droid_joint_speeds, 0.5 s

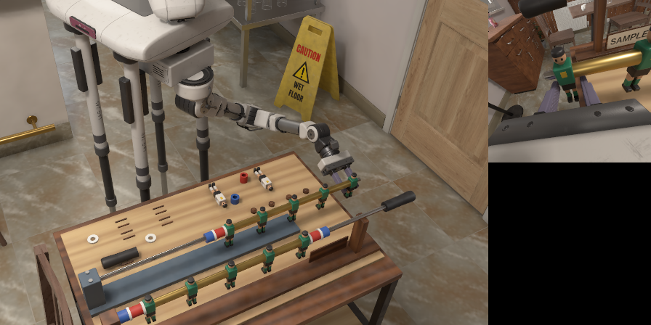R joints -93 51 79 115 111 46 12, 790 183 90, 87 -32 -37, -35 -94 0, 39. Torso joints 586. Base. Camera 1338 -1047 1371, -47 57 -68, 75 66 4

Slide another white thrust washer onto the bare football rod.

[-0.31, 0.06, -0.05, 0.35, -0.16, 0.19, -0.09, 0.58, 0.000, 0.000, 0.000, 0.000]
